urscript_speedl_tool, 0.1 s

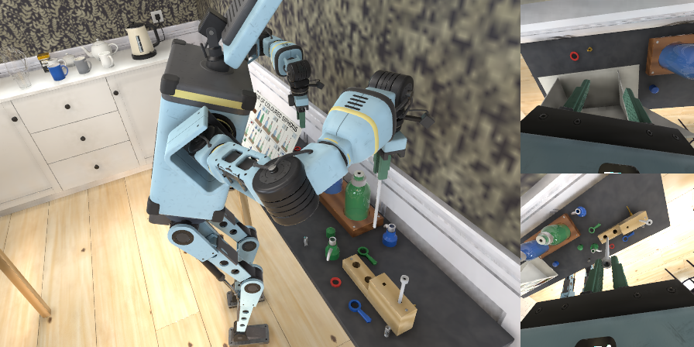R 229 543 678, 0 100 -1, 14 -1 -99, 16. L 86 720 1266, 0 100 0, 8 0 -100, 61. Base. Camera 941, -7 61 79, 99 11 0

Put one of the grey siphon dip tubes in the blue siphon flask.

speedl(in_tool([0.004, -0.220, -0.084, 0.00, 0.00, 0.00]), a=5) # right
rq_move(255) # right
speedl(in_tool([0.000, 0.000, 0.000, 0.00, 0.00, 0.00]), a=5) # left
rq_move(114) # left
set_base([0.000, 0.000, 0.00])
